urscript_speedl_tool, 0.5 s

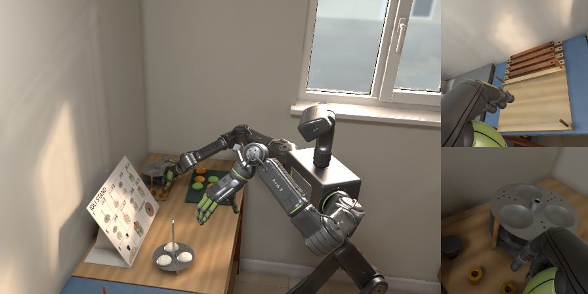R -241 1138 1824, -39 91 -15, -34 0 94, 21, tips 15 22 124, 15 72 125, 6 43 74, -10 40 66, -21 39 60. L 16 771 1080, 0 100 0, 94 0 33, 96, tips 15 12 123, 21 -106 124, 4 -106 125, -13 -107 122, -28 -104 102. Base. Camera 1194, 1 45 89, 100 -3 0

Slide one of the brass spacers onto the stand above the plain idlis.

speedl(in_tool([-0.020, 0.000, 0.043, 0.00, 0.00, 0.00]), a=5) # right
rq_move(228) # right
set_thumb([0.000, 0.012, 0.000]) # right
set_index([0.001, -0.014, 0.001]) # right
set_middle([0.000, 0.000, 0.001]) # right
set_ring([0.000, 0.000, 0.000]) # right
set_little([0.000, 0.000, 0.000]) # right
speedl(in_tool([0.000, 0.000, 0.000, 0.00, 0.00, 0.00]), a=5) # left
rq_move(0) # left
set_thumb([0.000, 0.000, 0.000]) # left
set_index([0.000, 0.000, 0.000]) # left
set_middle([0.000, 0.000, 0.000]) # left
set_ring([0.000, 0.000, 0.000]) # left
set_little([0.000, 0.000, 0.000]) # left
set_base([0.000, 0.000, 0.000])
